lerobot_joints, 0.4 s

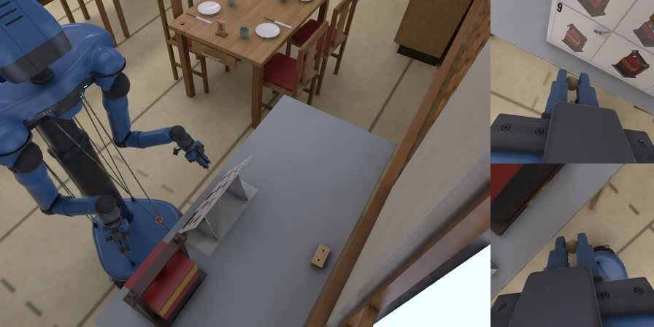R joints -19 -17 137 -23 -101 46, 377 -205 129, 39 -27 -88, -57 -82 0, 16. L joints 19 -18 135 1 -86 -2, 405 325 130, 51 16 -85, 29 -96 0, 16. Torso joints 697. Base. Camera 1106 -397 1531, -32 48 -82, 84 55 0
{"right_j1.pos": -18.7, "right_j2.pos": -17.3, "right_j3.pos": 136.6, "right_j4.pos": -22.7, "right_j5.pos": -100.7, "right_j6.pos": 45.8, "right_grip.pos": 17, "left_j1.pos": 19.5, "left_j2.pos": -17.6, "left_j3.pos": 135.3, "left_j4.pos": 1.3, "left_j5.pos": -85.6, "left_j6.pos": -2.1, "left_grip.pos": 17, "t1.pos": 696.9, "forward.pos": 0.0, "left.pos": 0.0, "turn_left.pos": 0.0}

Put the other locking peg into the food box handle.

{"right_j1.pos": -18.8, "right_j2.pos": -17.3, "right_j3.pos": 136.5, "right_j4.pos": -22.8, "right_j5.pos": -100.8, "right_j6.pos": 45.9, "right_grip.pos": 0, "left_j1.pos": 19.6, "left_j2.pos": -17.5, "left_j3.pos": 135.3, "left_j4.pos": 1.4, "left_j5.pos": -85.6, "left_j6.pos": -2.2, "left_grip.pos": 0, "t1.pos": 696.9, "forward.pos": -3.1, "left.pos": -87.6, "turn_left.pos": 0.2}
